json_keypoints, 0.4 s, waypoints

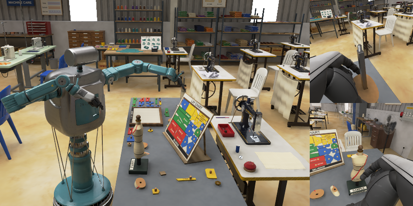R 489 -198 335, 1 58 -82, 100 0 1, 41, tips 15 8 125, 15 85 126, 6 43 74. L 402 818 205, 43 37 -82, 64 -77 -1, 53, tips 15 -1 124, 15 -93 126, 7 -43 71. Base. Camera 1617 -1111 854, -59 74 -33, 78 62 1
{"right": {"points": [487.3, -267.7, 433.3, 458.1, -198.2, 335.1, 518.9, -198.4, 335.7], "thumb": [15.3, 8.3, 124.7], "index": [15.0, 84.8, 125.8], "middle": [6.4, 43.5, 74.4]}, "left": {"points": [350.6, 772.8, 303.2, 425.6, 789.8, 204.2, 379.0, 845.4, 205.0], "thumb": [14.6, -0.7, 124.4], "index": [14.9, -93.3, 125.5], "middle": [6.6, -43.1, 71.3]}, "base": [0.0, 0.0, 0.000]}

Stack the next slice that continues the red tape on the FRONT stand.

{"right": {"thumb": [15.3, 8.5, 124.7], "index": [14.9, 84.6, 125.8], "middle": [6.4, 44.0, 74.1]}, "left": {"points": [348.4, 769.2, 306.8, 423.5, 786.0, 207.7, 376.8, 841.8, 208.5], "thumb": [14.7, 0.1, 124.4], "index": [15.0, -92.9, 125.5], "middle": [6.6, -43.2, 74.1]}, "base": [0.0, 0.2, 0.000]}
